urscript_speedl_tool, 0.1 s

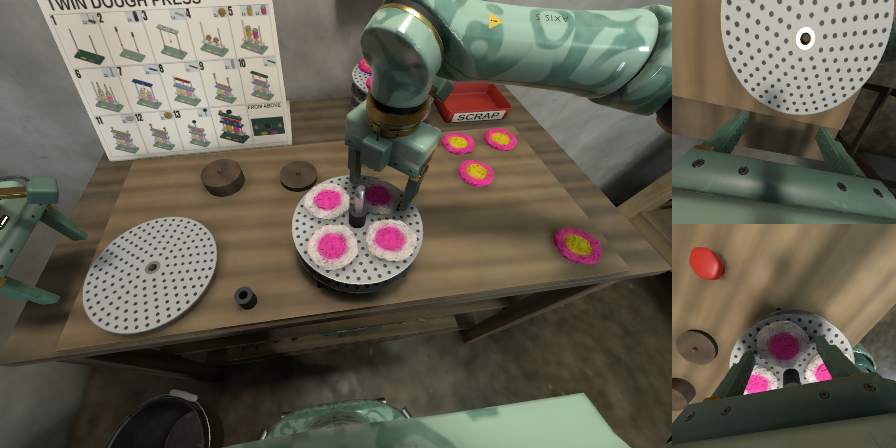R 70 317 281, 0 100 0, 80 0 -60, 84. L -411 359 169, 0 100 0, 13 0 -99, 93. Base. Head -7 56. Camera 429, 0 83 56, 100 0 0

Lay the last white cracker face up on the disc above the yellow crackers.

speedl(in_tool([0.001, -0.001, 0.039, 0.00, 0.00, 0.00]), a=5) # right
rq_move(63) # right
speedl(in_tool([0.000, 0.000, 0.000, 0.00, 0.00, 0.00]), a=5) # left
rq_move(39) # left
set_base([0.000, 0.000, 0.00])
set_head([0.00, 0.00])
